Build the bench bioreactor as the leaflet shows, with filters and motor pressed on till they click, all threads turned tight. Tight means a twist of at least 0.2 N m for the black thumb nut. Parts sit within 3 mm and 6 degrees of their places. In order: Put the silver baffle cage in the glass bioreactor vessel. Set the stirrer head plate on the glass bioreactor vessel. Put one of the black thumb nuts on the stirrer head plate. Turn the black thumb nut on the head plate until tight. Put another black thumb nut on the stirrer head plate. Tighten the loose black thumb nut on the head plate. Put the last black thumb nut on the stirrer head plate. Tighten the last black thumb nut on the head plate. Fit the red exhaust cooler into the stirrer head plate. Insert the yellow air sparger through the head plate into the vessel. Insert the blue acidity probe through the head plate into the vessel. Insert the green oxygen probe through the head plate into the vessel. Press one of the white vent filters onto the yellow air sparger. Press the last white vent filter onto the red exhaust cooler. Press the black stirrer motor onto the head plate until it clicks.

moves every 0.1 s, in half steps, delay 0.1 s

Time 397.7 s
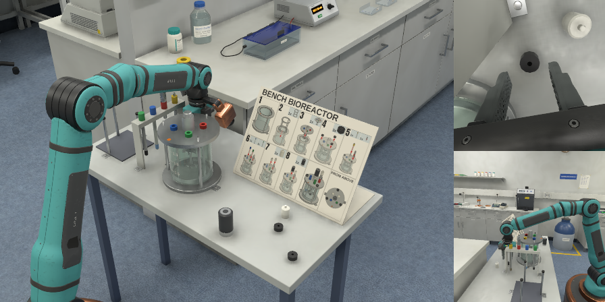C533 R471752665500600500565500576046

R500552498
R498544498
R500532498
R500516498
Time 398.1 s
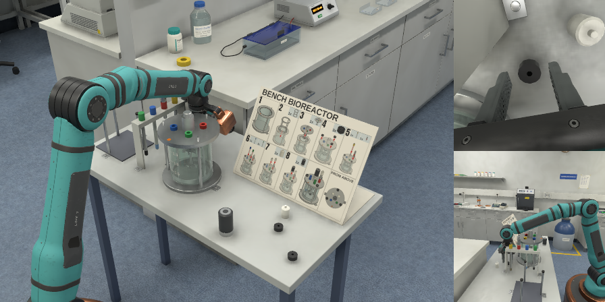C533 R471760665500600500565500576046

hold
hold
R498500498500500500460
R498498498500500500460
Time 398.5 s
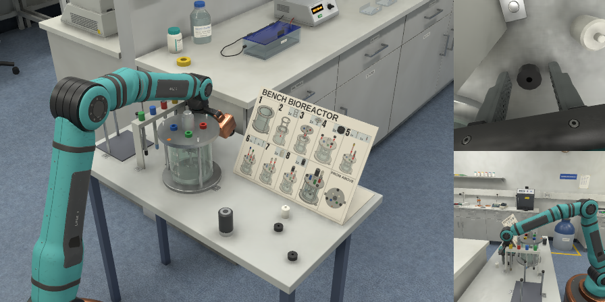C533 R471762665500600500565500576046

R500498498500500500465
hold
hold
hold
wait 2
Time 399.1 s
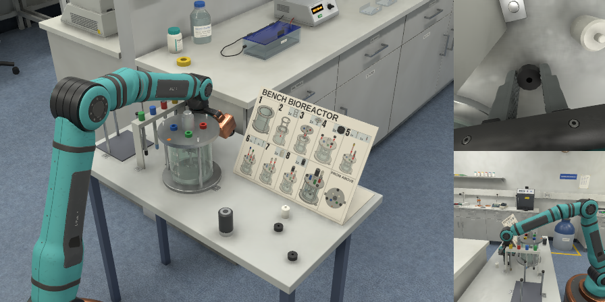C533 R471762665500600500565500576026

hold
R500498498
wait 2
R500482498
R500462498
R500426498
R500396496502498500500
R500376498502484500500
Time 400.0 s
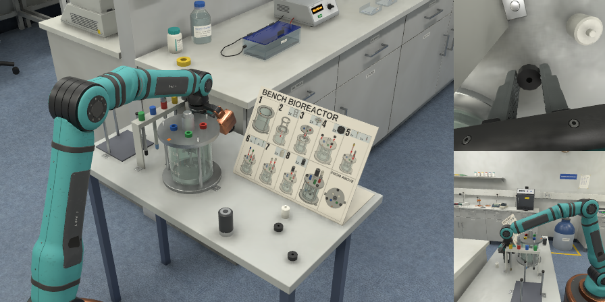C533 R471756665500600500565500576026

R498370496500464500500
R498380498500428500500
R498394498500394500500
R500408496500370500500
